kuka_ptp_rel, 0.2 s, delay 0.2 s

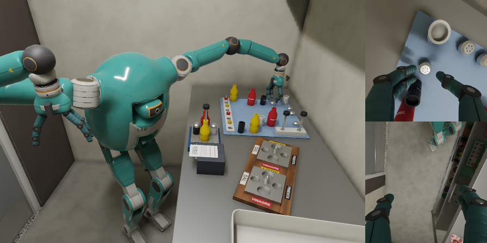R joints 116 126 -59 130 127 -108 -22, 271 -386 285, 0 0 -100, 50 87 0, 126, tips 0 -75 146, 12 74 147, -12 74 147. L joints 64 107 -81 50 -49 71 -69, 321 772 54, 1 0 -100, 92 -40 0, 39, tips 0 29 145, 12 -27 147, -12 -27 147. Torso joints 408. Base. Camera 942 -519 707, -63 57 -53, 67 74 0

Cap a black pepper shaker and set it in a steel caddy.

R: PTP_REL {A1 0.01, A2 0.10, A3 -0.03, A4 0.02, A5 0.01, A6 0.01, A7 -0.08}
L: PTP_REL {A1 -0.95, A2 -0.92, A3 -0.29, A4 -0.46, A5 0.84, A6 -1.09, A7 -0.39}
